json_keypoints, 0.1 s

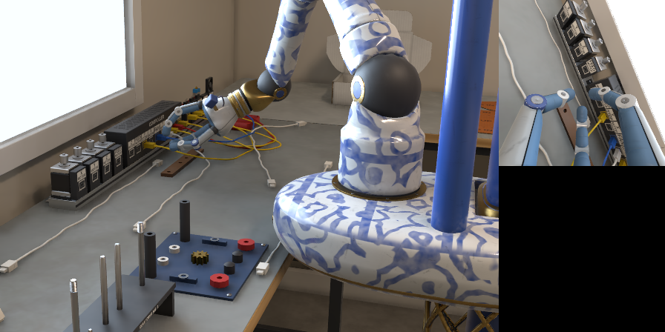R 530 -235 89, 80 37 -47, 56 -76 35, 26, tips 0 -21 147, 18 10 146, -18 11 146. Base. Camera -47 1205 527, 26 -92 -31, -96 -28 2
{"arm": {"points": [434.0, -279.5, 146.0, 517.3, -217.9, 81.2, 542.6, -252.3, 97.0], "thumb": [0.0, -20.7, 146.8], "index": [18.1, 10.1, 146.5], "middle": [-18.1, 10.6, 146.3]}, "base": [0.0, 0.0, 0.000]}

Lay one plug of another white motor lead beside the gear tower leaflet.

{"arm": {"points": [438.1, -236.1, 145.7, 512.0, -162.7, 82.0, 541.8, -192.5, 98.3], "thumb": [0.0, -19.8, 146.5], "index": [17.6, 10.5, 146.6], "middle": [-18.2, 10.6, 146.1]}, "base": [0.0, -0.1, 0.000]}
